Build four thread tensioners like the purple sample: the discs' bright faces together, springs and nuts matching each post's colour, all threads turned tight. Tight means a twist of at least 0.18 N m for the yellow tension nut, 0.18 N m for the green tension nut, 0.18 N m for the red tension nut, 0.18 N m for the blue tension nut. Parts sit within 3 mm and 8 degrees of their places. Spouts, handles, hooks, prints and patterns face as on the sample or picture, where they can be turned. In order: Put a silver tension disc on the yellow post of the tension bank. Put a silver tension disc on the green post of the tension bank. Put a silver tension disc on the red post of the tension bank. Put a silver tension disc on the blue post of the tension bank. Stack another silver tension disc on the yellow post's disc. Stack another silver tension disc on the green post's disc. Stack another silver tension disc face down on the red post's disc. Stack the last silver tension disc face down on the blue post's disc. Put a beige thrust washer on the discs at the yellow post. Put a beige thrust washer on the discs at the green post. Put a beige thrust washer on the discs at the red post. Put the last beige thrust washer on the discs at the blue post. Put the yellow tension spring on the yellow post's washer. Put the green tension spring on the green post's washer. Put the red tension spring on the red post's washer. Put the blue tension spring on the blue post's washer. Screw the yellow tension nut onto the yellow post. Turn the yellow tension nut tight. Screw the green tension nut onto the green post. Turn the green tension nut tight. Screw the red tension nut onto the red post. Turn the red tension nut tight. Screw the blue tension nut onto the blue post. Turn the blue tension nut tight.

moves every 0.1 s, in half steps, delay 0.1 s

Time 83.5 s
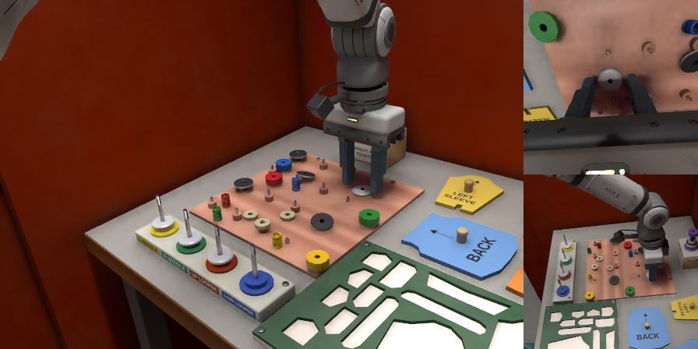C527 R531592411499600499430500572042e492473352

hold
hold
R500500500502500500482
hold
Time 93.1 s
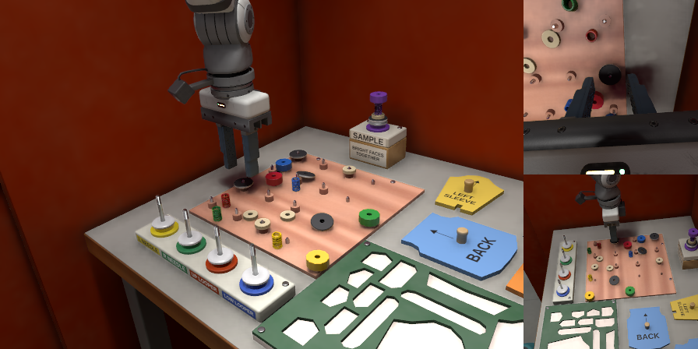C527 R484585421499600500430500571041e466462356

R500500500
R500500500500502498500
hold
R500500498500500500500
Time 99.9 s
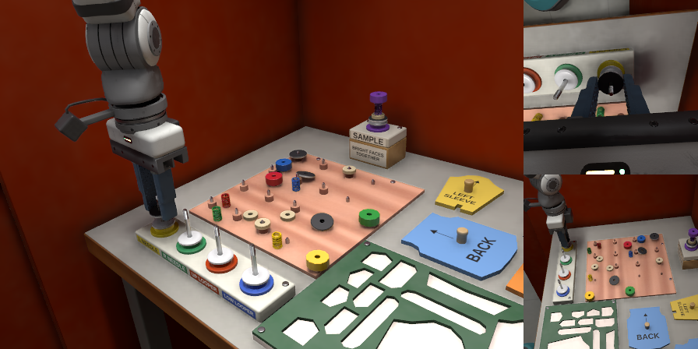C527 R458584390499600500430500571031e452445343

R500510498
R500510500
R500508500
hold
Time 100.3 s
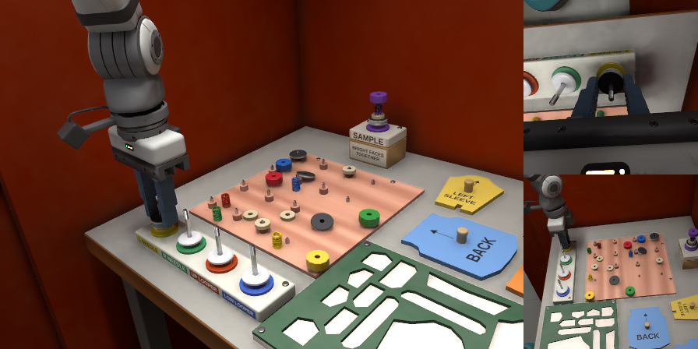C527 R458586390500600500430500571031e452446345

hold
R500500500500500500510
hold
hold
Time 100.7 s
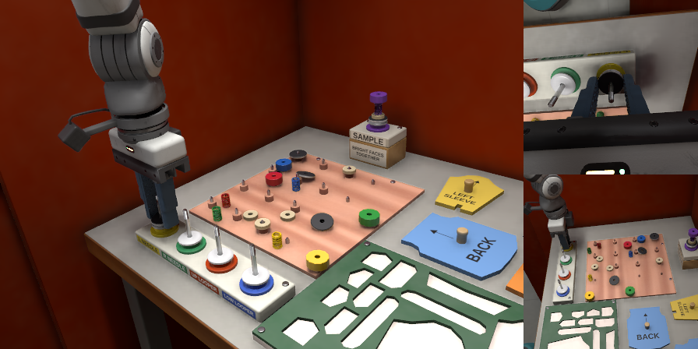C527 R458586390499600499430500571034e452446345

hold
hold
R500492500
R500482500
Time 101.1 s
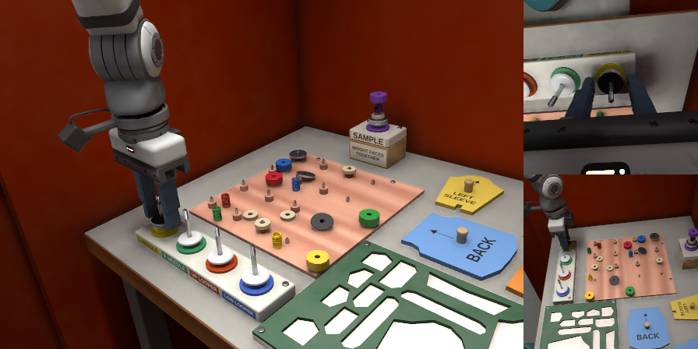C527 R458586390499600499430500571041e452446344

R502462500
R505440503
R521442522
R546462549
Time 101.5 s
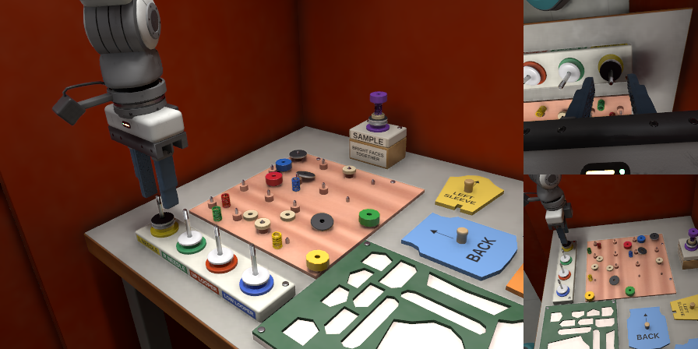C527 R460575392499600500430500571041e452441338

R564486570
R569502573
R569510573
R569512573
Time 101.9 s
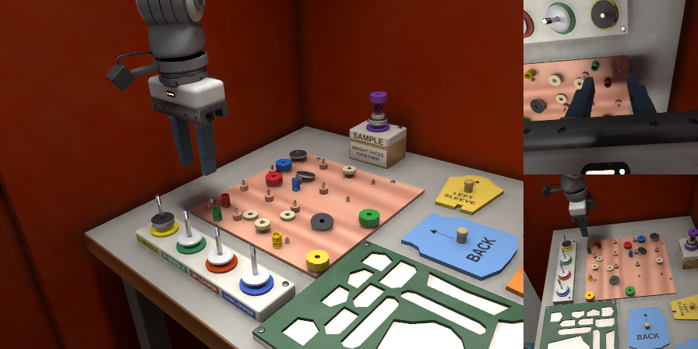C527 R474574407499600499429500571041e460448345

R569512573
R567510573
R567510573
R569512573502502498500
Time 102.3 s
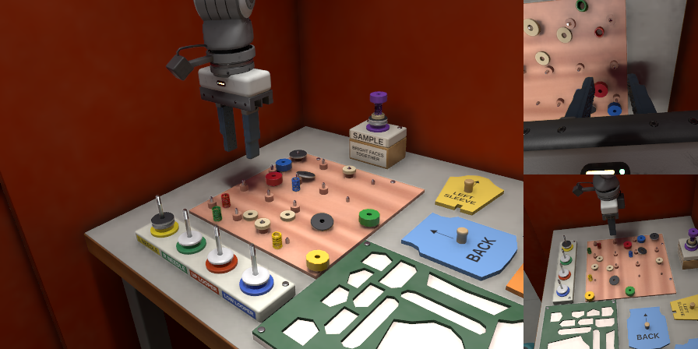C527 R489577424499600499429500571041e468460354

R569512573
R567512573
R561518566
R553526556
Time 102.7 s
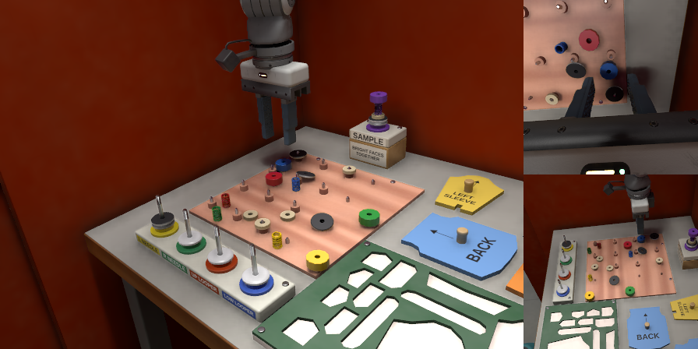C527 R504580439499600499430500571041e475477363

R537528537
R516526519
R503516505
hold
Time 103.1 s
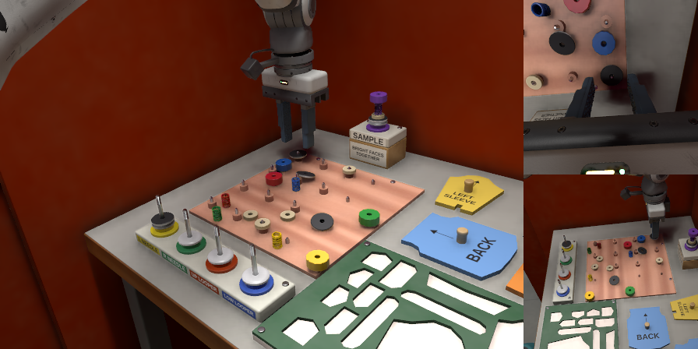C527 R509585445500600500430500571041e478488366

hold
hold
R498504500
R498510500500500502500
R500516500
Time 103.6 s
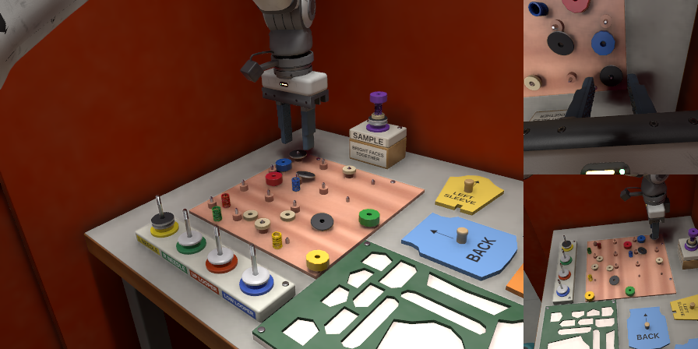C527 R508586445500600500430500571041e478488366

R500520500
R500518500
R500512500
R500506500
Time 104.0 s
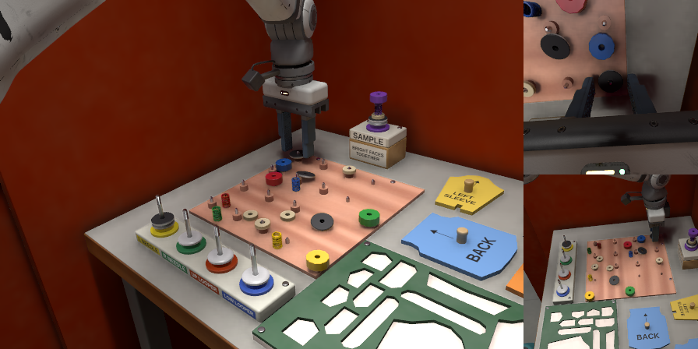C527 R508590445499600500430499571041e478491367

hold
hold
R500498500500500500482
hold
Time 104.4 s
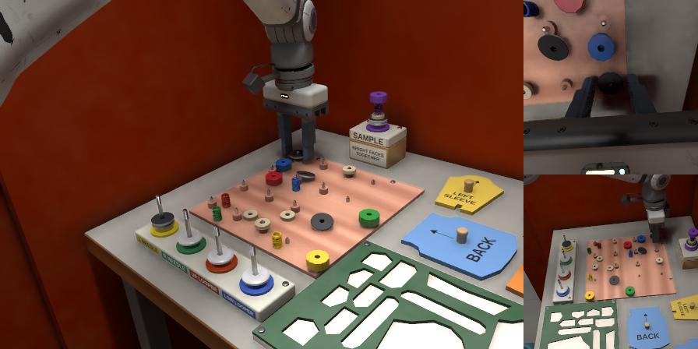C527 R508591445499600500430499571039e478491367

hold
hold
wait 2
R500494498500500500490
R500484498
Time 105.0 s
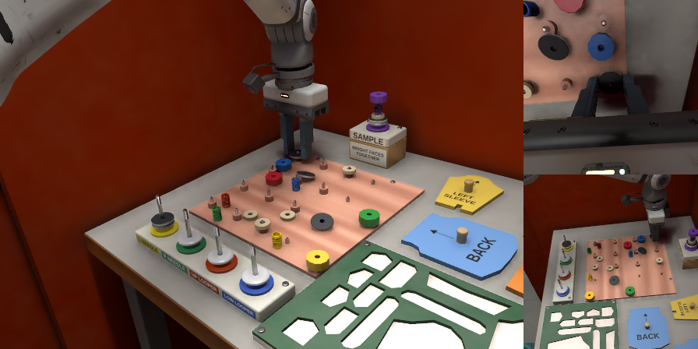C527 R508590445499600500430499571031e478491367

R497468497
R496450493
R484440475
R468446448
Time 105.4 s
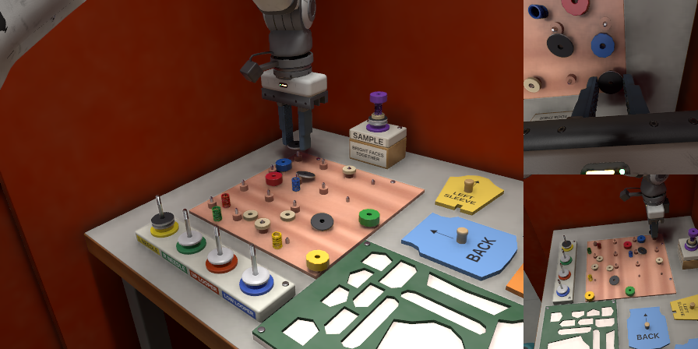C527 R508582444499600500430499571031e477482364

R455460426
R449476417
R448486413
R448490413
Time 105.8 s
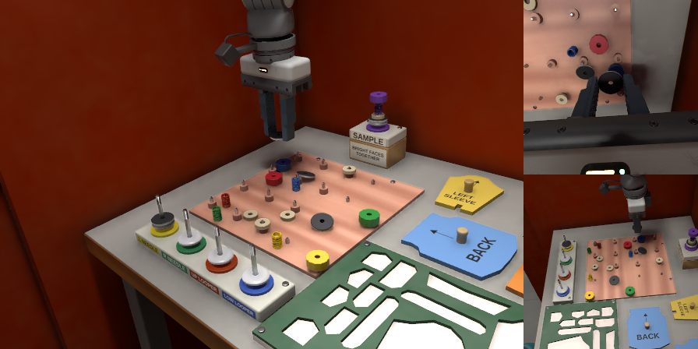C527 R498575427499600500430499571031e471461354

R446492411498498500500
R446492413
R446492413
R448494413
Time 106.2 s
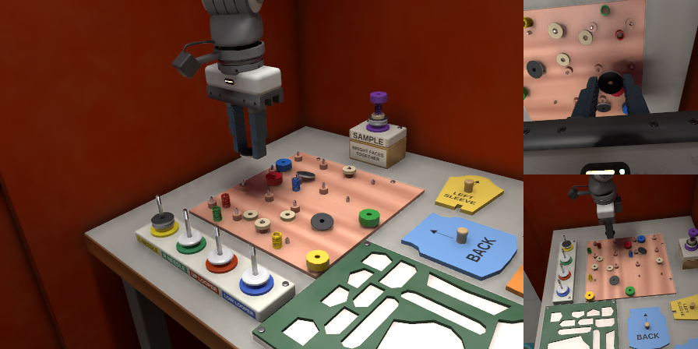C527 R486573408499600500429500571031e465448344

R448494413
R446492413
R450494419
R456500428
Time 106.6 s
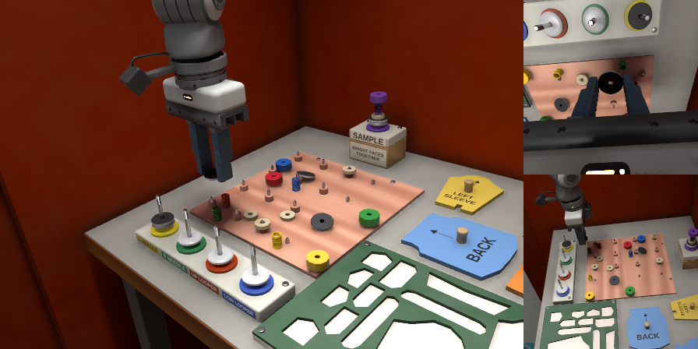C527 R475572389500600500430500571031e459438334

R468508446
R483514469
R493512487
R497506497
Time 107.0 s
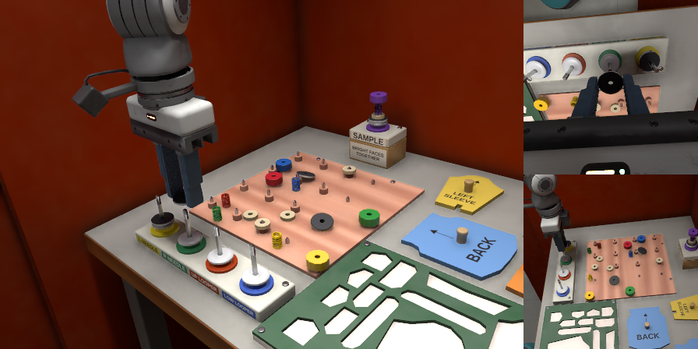C527 R469574379499600500430500571031e457436331

hold
hold
hold
R500502500
R500504500
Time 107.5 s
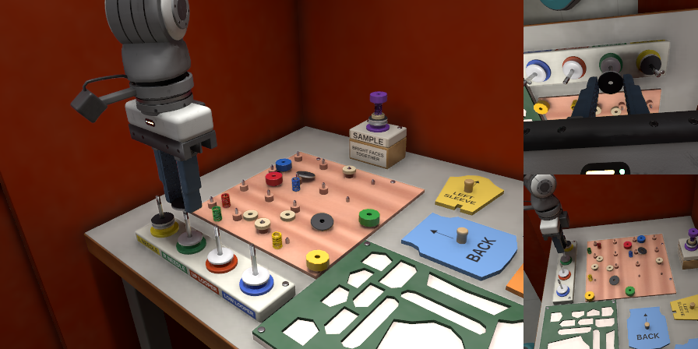C527 R469574379499600499429500571031e457436331

R498506500
R498508500
R500510500
R500510500
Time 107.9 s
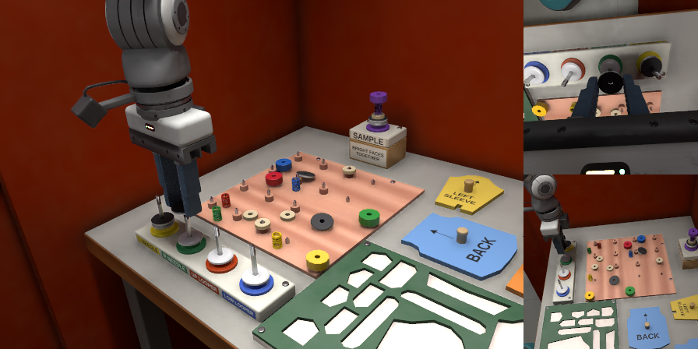C527 R468576379499600499429500571031e457437333

R500510500
R500512500
R500512500
R500510500
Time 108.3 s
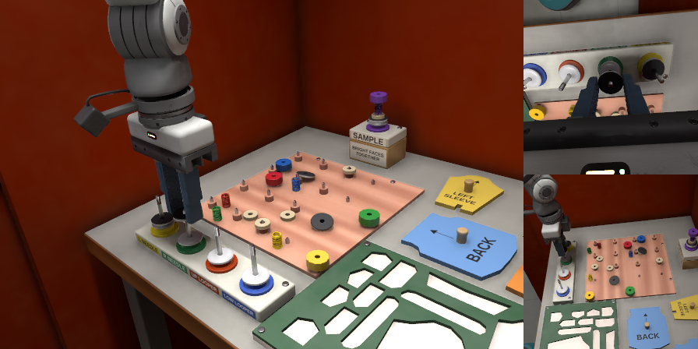C527 R468579379499600499429500571031e458439335

R500510500
R500510500
R500510500
R500510498
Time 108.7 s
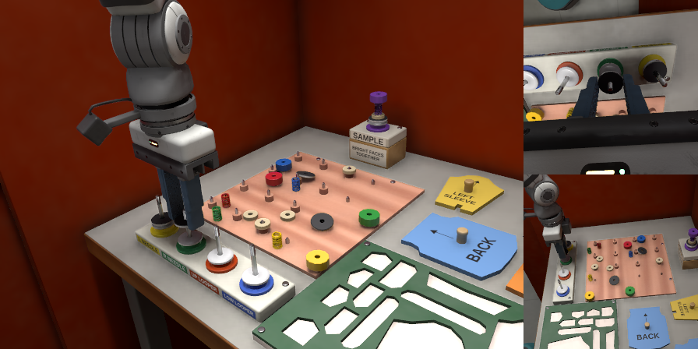C527 R468581379499600499429500571031e458440337

R500510498
R500510500
R500510500
R500512500
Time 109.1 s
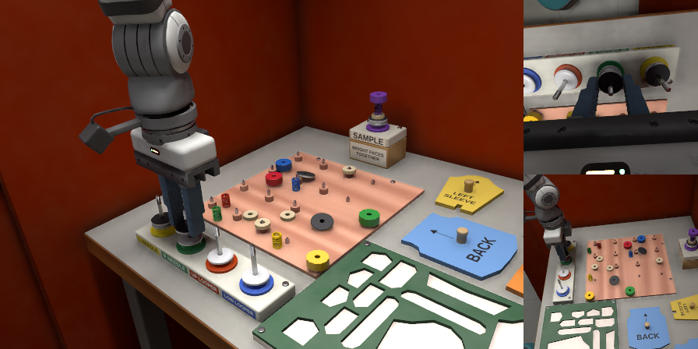C527 R468583379499600499429500571031e458442338

R500512500
R500510500
R500506500
hold
